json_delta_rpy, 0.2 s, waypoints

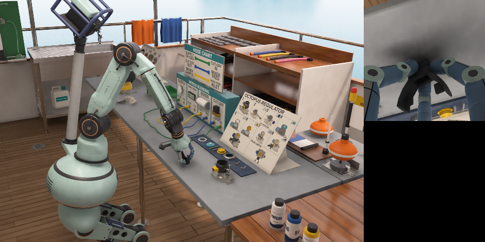R 327 -222 23, 30 7 -95, 69 68 27, 19, tips 0 -18 145, 15 8 145, -15 9 145. Base. Camera -460 -1612 883, 45 81 -38, 88 -48 0

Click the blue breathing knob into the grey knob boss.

{"arm": {"position": {"x": -0.2, "y": -0.1, "z": -2.8}, "rotation": {"roll": 0.0, "pitch": 0.2, "yaw": 0.0}, "grip": 0.02, "thumb": {"thumb_x": 0.0, "thumb_y": 19.0, "thumb_z": -10.0}, "index": {"index_x": -21.9, "index_y": -11.9, "index_z": -13.1}, "middle": {"middle_x": 21.2, "middle_y": -14.8, "middle_z": -14.0}}}
